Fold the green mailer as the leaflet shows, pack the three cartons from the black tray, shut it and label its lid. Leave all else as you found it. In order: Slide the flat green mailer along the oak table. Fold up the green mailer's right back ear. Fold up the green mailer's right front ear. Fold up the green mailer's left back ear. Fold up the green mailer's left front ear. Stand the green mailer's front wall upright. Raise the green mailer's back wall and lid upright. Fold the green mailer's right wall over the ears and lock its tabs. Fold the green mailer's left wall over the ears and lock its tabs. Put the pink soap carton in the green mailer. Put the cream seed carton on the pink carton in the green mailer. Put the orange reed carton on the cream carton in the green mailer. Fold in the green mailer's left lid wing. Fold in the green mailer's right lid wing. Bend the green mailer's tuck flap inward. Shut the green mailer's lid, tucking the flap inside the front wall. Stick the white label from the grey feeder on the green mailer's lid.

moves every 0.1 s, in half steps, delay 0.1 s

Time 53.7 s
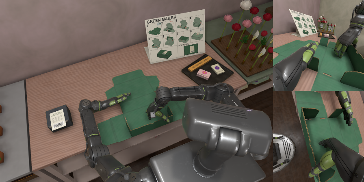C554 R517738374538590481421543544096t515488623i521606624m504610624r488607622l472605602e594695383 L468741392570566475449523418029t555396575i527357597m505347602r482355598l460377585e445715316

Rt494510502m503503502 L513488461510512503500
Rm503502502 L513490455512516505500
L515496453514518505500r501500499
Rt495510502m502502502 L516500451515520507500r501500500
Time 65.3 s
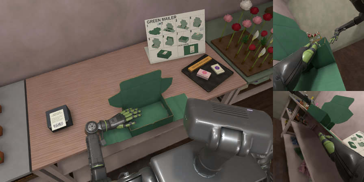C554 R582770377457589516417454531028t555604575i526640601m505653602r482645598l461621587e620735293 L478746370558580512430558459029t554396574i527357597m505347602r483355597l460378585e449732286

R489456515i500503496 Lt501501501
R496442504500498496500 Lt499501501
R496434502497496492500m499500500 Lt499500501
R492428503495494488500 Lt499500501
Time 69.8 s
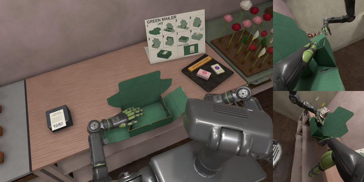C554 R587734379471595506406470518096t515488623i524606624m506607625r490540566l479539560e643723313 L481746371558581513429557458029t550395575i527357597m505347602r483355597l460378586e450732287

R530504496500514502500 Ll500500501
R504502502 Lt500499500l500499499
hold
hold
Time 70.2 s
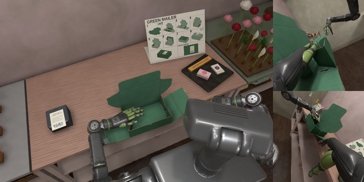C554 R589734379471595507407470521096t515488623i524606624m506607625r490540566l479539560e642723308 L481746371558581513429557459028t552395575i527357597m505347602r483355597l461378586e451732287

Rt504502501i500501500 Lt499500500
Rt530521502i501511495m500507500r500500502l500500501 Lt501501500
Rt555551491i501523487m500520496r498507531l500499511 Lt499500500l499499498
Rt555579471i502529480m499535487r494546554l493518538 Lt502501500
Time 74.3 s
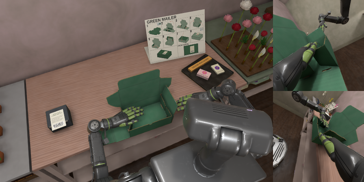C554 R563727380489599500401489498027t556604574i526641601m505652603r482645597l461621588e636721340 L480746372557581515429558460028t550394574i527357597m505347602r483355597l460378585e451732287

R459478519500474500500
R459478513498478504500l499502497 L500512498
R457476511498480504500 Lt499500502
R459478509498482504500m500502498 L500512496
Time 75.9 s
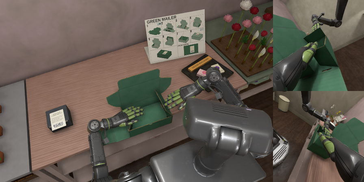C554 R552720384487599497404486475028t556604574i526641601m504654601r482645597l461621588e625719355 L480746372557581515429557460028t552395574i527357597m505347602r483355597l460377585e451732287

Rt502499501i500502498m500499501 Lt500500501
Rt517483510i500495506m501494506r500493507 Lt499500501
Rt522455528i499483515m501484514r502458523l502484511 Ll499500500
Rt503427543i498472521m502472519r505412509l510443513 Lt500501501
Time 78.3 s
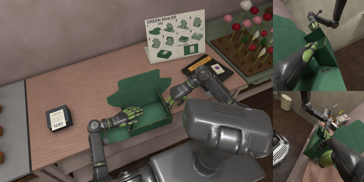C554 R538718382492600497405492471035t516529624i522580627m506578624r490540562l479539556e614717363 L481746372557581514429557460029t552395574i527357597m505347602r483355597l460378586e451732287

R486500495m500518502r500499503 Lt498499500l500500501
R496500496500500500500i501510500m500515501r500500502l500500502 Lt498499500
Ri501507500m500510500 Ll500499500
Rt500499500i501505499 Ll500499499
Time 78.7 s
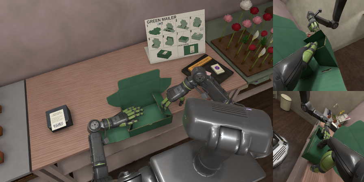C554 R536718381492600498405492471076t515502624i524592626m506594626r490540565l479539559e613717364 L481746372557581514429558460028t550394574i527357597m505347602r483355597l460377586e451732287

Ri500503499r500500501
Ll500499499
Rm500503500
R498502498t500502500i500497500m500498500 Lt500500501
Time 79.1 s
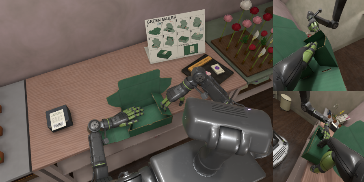C554 R536718381492600498405492471077t515502624i524594625m506595625r490540566l479539560e613717364 L481746372557581515429558460028t550394574i527357597m505347602r483355597l460377585e451732287

R490514497500500498500i500496501m500496500
R480528495t500504500i500494501m500495500 Lt501501501l500499499
R476534496502500496500m500495500 Lt499501500
R478534498t500505500i500495500m500495500
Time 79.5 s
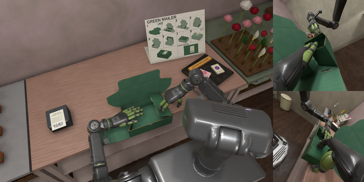C554 R532722380493600498405493471069t515505624i524588626m506590625r490540566l479539560e611719363 L480746372557581515429558460028t550394575i527357597m505347602r483355597l460375583e451732287

R482532499502498498500m500495500 Lt503502501
R486530499502498496500t500509500i499497500r500500499l500500499 Lt502501501l500501500
R490526499t501521498i499491499m500491499r500500497l500500497
R492524501502500496500t501523497i499489499m500490499l501500497 Lt500500501l500500499
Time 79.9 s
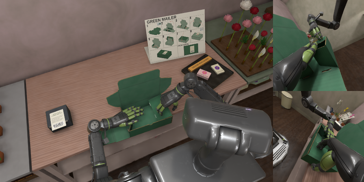C554 R529729381495600498405495470046t516520624i523580625m507581624r490540564l479539558e609721361 L480746372557581514429558459028t551395574i527357597m505347602r483355597l460376583e451732287

R496522500502498496500t502531493i499483498m499483497r500500497 Lt499500500l500501501
R498520502t501520495m499487498r500500497l501501498 L500506496t498499500l501503503
R498522500500498498500t500516497l500500498 L492500495496502498500
R496524500500498496500t500508499i500497500m500496500r500500497l500500498 L483492491
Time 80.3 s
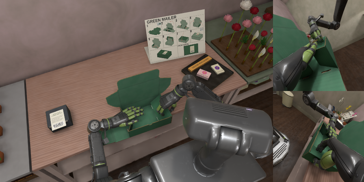C554 R529733381497600499405497469025t516529622i523569624m506570623r491540561l479540556e609721361 L480746372557581513429557459028t550394574i527357597m505347602r483355597l461378586e450732287

R496520500t500502500i500501500m500501501r500500497l500500498 L475482488494502498500
R500516502502498498500t500502500i500498500m500499501l500501498 L473474488494502504500t503501501l500501501
R504512502502498498500t499501500i501499500m500500501r500501498l500501498 L482474495499498516500t505502500l500500501
R508510501502498498500t500505499i500496500m500497500 L494482502504494528500t505502500
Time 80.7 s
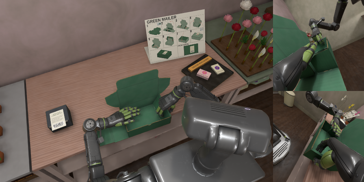C554 R528736382499600499405499467024t516530623i523569624m506570624r491540558l479540553e609722360 L475742370553584511426552458028t552395575i527357597m505347602r483355597l461379587e446730287

R508508501t501515496i499492499m500493499r499502500 L500488506504492534500
R508506501500498498500t503525491i498486497m500487496r499502500l500501499 L505490508501494536500t502501500l499498498
R508504501500498498500t503525490i499486496m500488496r499501499 L509490507497496534500l499498498
R508504501500498498500t503527488i499483495m500486495r500501499 L513490507490498533500t501500500
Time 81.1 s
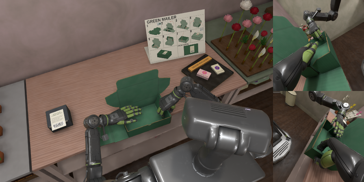C554 R529737382500600500406500466016t516535622i523566624m506566624r490542557l478541552e609721360 L474740372526596512416529454030t555396575i527357597m505347602r483355597l460377585e443727287

R508504501500496498500m500485495r500501499 L517492507486498533500
Rt503527488i498483495m499485495r500501499l500500499 L519494507484500533500
R508506499500498498500 L520494505482500531500
R508506499500496498500 L522492504482500531500
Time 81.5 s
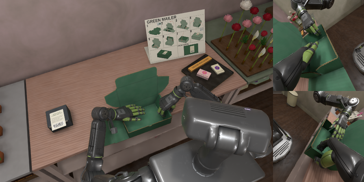C554 R530737382500600500407500464016t516535622i523566624m506566624r490543556l478542551e609721361 L477740373504600502413505452030t556396575i527357597m505347602r483355597l460377585e441723296

R510506501 L520494505482500533500
R510506501500498498500 L521496507482500533500
L521496507482502531500
L520498505484502527500
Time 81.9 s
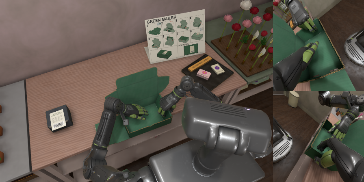C554 R530737382500600500407499462016t516535622i523566625m506566624r490543556l478541551e610721361 L480739374479597488415476453030t556396575i527357597m505347602r483355597l460377585e443718308

L514510503489500519500e502482530
L508520501495500510500e495488512
L504526500498500504500e500498500
L504526500498500502500
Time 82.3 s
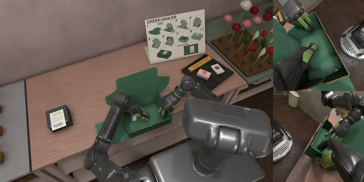C554 R530737382500600500407500462016t516535622i523566625m506566624r490543556l478541551e610721361 L482742374470594484418466454030t556396575i527357597m506346601r483355597l460377585e443715312

L504522498
Lm498501502
R504506500500498498500
hold
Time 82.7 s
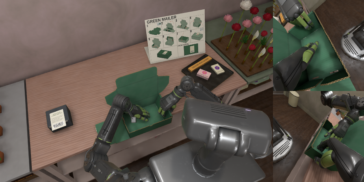C554 R530737382500600500408500462015t516535623i523565625m505565624r490543556l478541551e610721361 L482743374473595486417469454030t556396575i527357597m506346601r483355597l460377585e443716311

R506504500
R506500500 Lm497502502
R506494500 L504514498493500509500
R506490500
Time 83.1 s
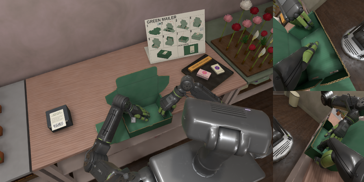C554 R531737382501600500408501462014t516535623i523564624m505564624r490543556l478541551e610720361 L482743375473595486417469454031t556396575i527357597m506345600r483355597l460377585e443716311

R504484500 Lm497504504
R500480500t503530486i498483494m500487494 Lm496504505
R498478498
Lm496506508
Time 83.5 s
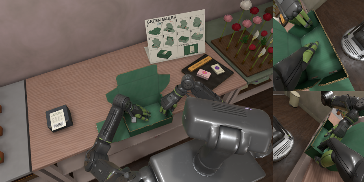C554 R532736383501600500408501462006t516537622i522559623m506558622r490543556l478541551e610720362 L482743375473595486417470454031t556396575i527357597m506343597r483355597l460377585e443716311

Rt504530485m500490496 Lm496505507
Rt504530485i499487495m500491497 Lm495507508
Rt504531485 L502514496m495506507
Lm495506507
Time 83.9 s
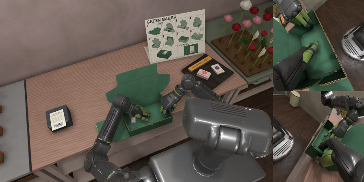C554 R532736383502600500408501462004t516538623i523558624m506557623r490543556l478541551e610720362 L483743375473595486416470454031t556396575i527357597m505344598r483355597l460377585e443716311

Lm495508509
hold
Rt503526488i498489496m499493497 Lm495508509
R496496498t502520491i498491497m499495498 Lm495509510
R496504496t501517493i498493498m500497499 Lm495510510
R496510496t501514494i499495498m500499499 Lm496510510
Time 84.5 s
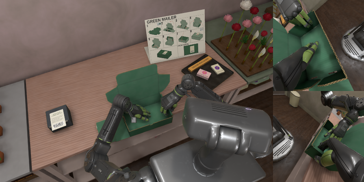C554 R532736383501600500408501462004t516538623i523558624m506557623r490543556l478541551e610720361 L483743375473595486416470454031t556396575i527357597m503345600r483355597l460377585e443716311

R496512498t501512496i499496499 Lm497510510
R498520498t501511496i500497499m500501500e497512490 Lm498510510
R498526498t500510497i499498500
R498532498i500498499m500499500 Lm499510511
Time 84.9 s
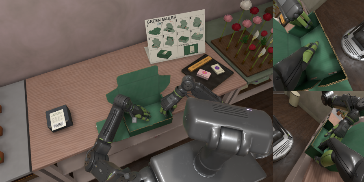C554 R531737383500600502408500462006t517536623i523557624m506557623r490543554l478541550e610721361 L483743374473595486417469454030t556396575i527357597m502346601r483355597l460377585e443717311

R500536500t500510497i500499500m500499500 Lm500510511
R502538500 Lm501510511
R502540500t500511497 Lm501511511
Rm500501500 Lm502511511
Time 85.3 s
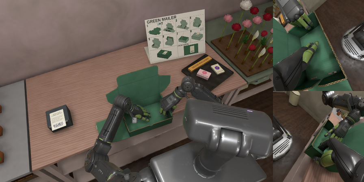C554 R531738383499600503408501461008t517534624i523556624m506556623r490543553l478541550e610721360 L483743374473595486417469454030t556396575i527357597m502345600r483355597l460377585e443717311

R504538500
Rt499512496 Lm502511512
Lm502512512
Lm503512512
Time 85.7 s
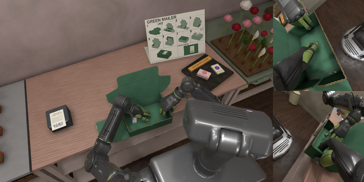C554 R531739383499600504408501461009t517533624i523556624m506557623r490543552l478541550e610722360 L483743374473595486417469454030t556396575i527357597m503345601r483355597l460377585e443717311

Ri500501500
R506534500492502497500t500514495i500499499m500499499 L492506499492500507500m503512512
R504528500494502496500t500520493i499496498m500496498 L484472495496502500500
R502520500494500498500t500521492 L473440492501502492500
R500512498496500498500i499496499m500496499 L463438489509502479500m500501501
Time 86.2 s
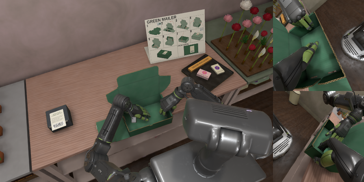C554 R531739383500600505408502461006t517534624i523555623m506555622r490543552l478541551e610721360 L481739374475596486416471454025t556396575i527357597m506356611r483355597l460377585e441715311

R498506500498500500500 L453454483514500473500m499493493
R496506502496498500500 L446462480516500471500m499491492
R496504506496494500500t500519493i499494498m500496499 L451466482514500473500m499492492
R499504510496492500500i499493497 L471480490509500483500
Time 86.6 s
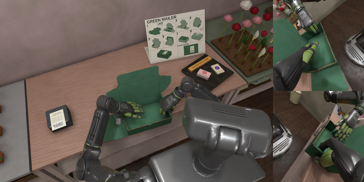C554 R530738383500600505409502459005t517536623i523557624m506555622r490543554l478541551e609721361 L472729371495600497412494453029t556396575i527357597m505349605r483355597l460377585e433715299

R499504514498492500500i499492497 L492494497m500497496
R501504514498492500500 Lm500498498
R501504512498492498500m499496498 Lm500497497
R503504508
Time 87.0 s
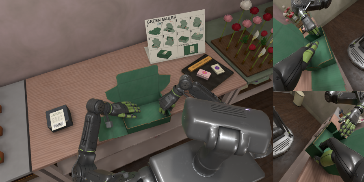C554 R530738386500600505412502452004t518537623i523557624m506555623r490543554l478541551e607720363 L469727370499600499412499453030t556396575i527357597m505346602r483355597l460377585e433715298

R502504504498498500500 Lm500498497
hold
Lm500498497
Lm500499498
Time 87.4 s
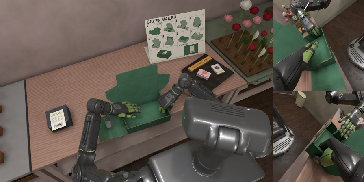C554 R530738387499600505413502451004t518537623i523557624m506554622r490543554l478541551e607719364 L469727370499600499412499453029t556396575i527357597m505348604r483355597l460377585e433715298

Rt498517494
L502498498m500499498
L504498494
hold
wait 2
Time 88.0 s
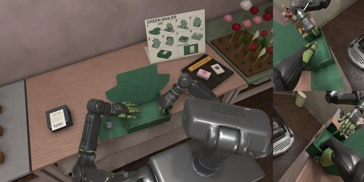C554 R530738387499600505413502452004t518537624i523557624m506554622r490544554l478541551e607719364 L470727369499600499412499453028t556396575i527357597m505349606r483355597l460377585e433715298

R504502498t498512496i499494498m500497499r500500501 L481506465506490494500
R504500498t500503500i500499500m500499500 L461514429511482485500
R502498498t500498500i500502500m500502500r500500501 L451516411513480483500
R502496498t500497500i500504500m500504500r499500500 L454516415511480483500e498508364
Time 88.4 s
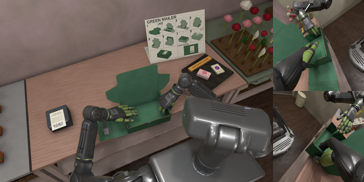C554 R530738387500600504413502452006t518536624i523558625m506555623r490544555l478541551e607719364 L464730360506600505417508445028t556396575i527357596m505350606r483355597l460377585e429717277

R502484500500504500500t500493499i500507500m500507500r500499501l500500501 L456520419511480483500e514504367
R504466500498508500500t498492500i501507501m500508502r500498503l501499504 L462524419511480485500e529502370
R506438500496514498500t498494500i501504501m500507502r500498507l501499503 L472532418509478487500e549508376
R500420496494518496500r500499505l501498505 L482542421509476491500
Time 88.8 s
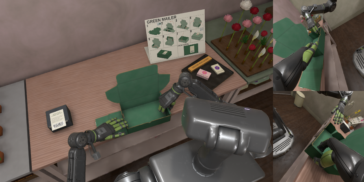C554 R530733386500600503411501455020t517528624i523565625m506563624r490542557l478541553e607717366 L455734343517597516428523435028t556396575i527357596m505350606r483355597l460377585e435718248

R467436490497520492500t498500500l500500503 L488550421510476493500
R431470483503520486500m501501501r500498504l500500503e436478531 L492552420508476493500
R416500482507520483500i500501500e436476529 L494554420508474493500
R425522485507518483500r500499503l501500502e441484516 L494554420508474493500
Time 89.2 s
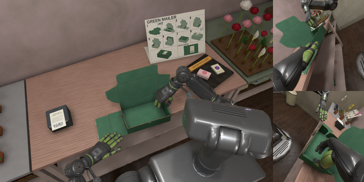C554 R521723384508600502405509469023t515527624i523566625m506566625r490540563l478540557e596712372 L452745326519595526443532424028t556396575i527357596m505350606r483355597l460377585e456720226

R447552494503512488500r500500502 L494554420508474493500
R468576500502508494500 L497550428508476493500
R484582503502506498500r500501501l500499501 L501530454504486498500
R490570505502502498500 L501508486
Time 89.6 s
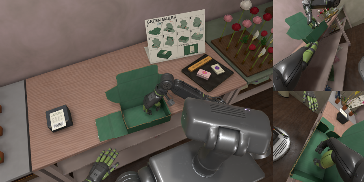C554 R510737383517598503404517479024t515528624i524566625m507566625r490540566l479540559e590715370 L450757309518592536460540418028t556396575i527357596m505350606r483355597l460377585e476718216

R494550504
R498530502502500500500
R502520500
R506526502m500502500
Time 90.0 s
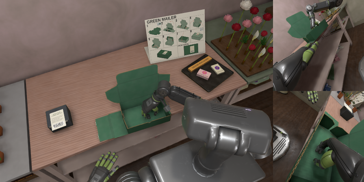C554 R508744383517598504404517479021t515528624i523563624m507564624r490540566l478539559e590717368 L450757309517592536460540417028t556396575i527357596m505350606r483355597l460377585e476718216

R508526503i501505502
Rm500505501
Ri501508503m500506502
Ri501510503m500506503
Ri501511503m500506503
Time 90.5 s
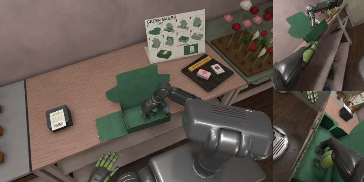C554 R507744383516599504404516479020t515528624i523561623m506564624r490540566l478539559e590717368 L450757309517592536460540418028t556396575i527357596m505350606r483355597l460377585e476718216

Ri502512504m500507503
Ri502513504
Ri502514504m500507504 L501500508
Ri502515503m500507503
Ri502516503m500508503 L498498506
Ri502517503
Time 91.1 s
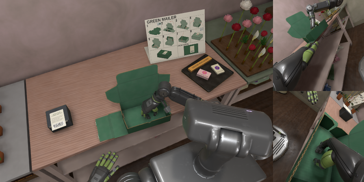C554 R508744383516599504404516479021t515528624i523562624m506565624r490540566l478539559e590717368 L450757309518592536460540418028t556396575i527357596m505350606r483355597l460377585e475719217

Rm500508503
Ri503518504m500508504 Le508508505
Ri503519503 Le528528522
Le543542541
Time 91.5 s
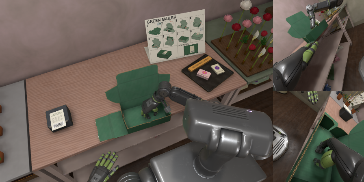C554 R508744383516599504404516479021t515528624i523563625m506566625r490540566l478539559e590717368 L450757309517592536460540418028t556396575i527357596m505350606r483355597l460377585e478722219

Ri503520503 Le548546551
Ri503520503 Le546544557
Ri503521503 Le540542559
Ri503522503 Le525526542
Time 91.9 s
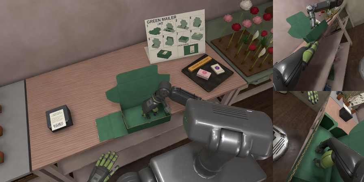C554 R508744383515599504404516479022t515528624i523563625m506566625r490540566l478539559e590717368 L450757309517592536460540418028t556396575i527357596m505350606r483355597l460377585e488731231

hold
Ri503523502
Ri503523502
hold
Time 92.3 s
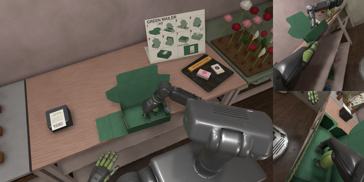C554 R508744383515599505404516479023t515528624i523564625m506567625r490540566l478539559e590717368 L450757309518592536460540417028t556396575i527357596m505350606r483355597l460377585e489732233

Ri503524502 L497496508
L487476535492492503500e463496493
Ri504524502 L473454566482486505500e430500505
Ri504524502 L466442581478484506500
Ri504524502 L462438585478482508500
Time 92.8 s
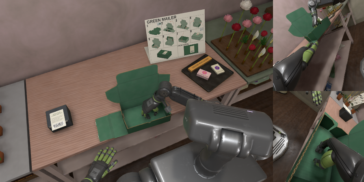C554 R508744383515599505404516479023t515528624i523565625m506567625r490540566l478539559e590717368 L446750318513595529465531412028t556396575i527357596m505350606r483355597l460377585e475733236

Ri504525502 L464440583480482507500
L466444585480480507500e408502581
Ri503525502m500506503 L476464588482478505500e426502590
Ri503526502 L485488593484474503500e450502590
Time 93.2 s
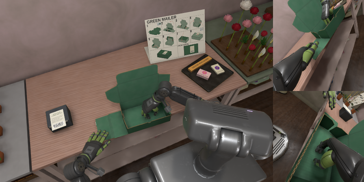C554 R508744384515599504404516479023t515528624i524565625m506567625r490540566l478539559e590717368 L438737338504599513479514403028t556396575i527357596m505350606r483355597l460377585e455734254

L493512599484470501500e477506590
Rm500505503 L500528602486468501500e497508590
R506526502 L503536602488468501500e511508589
R506524502i503527502 L505536596490470501500e518506585
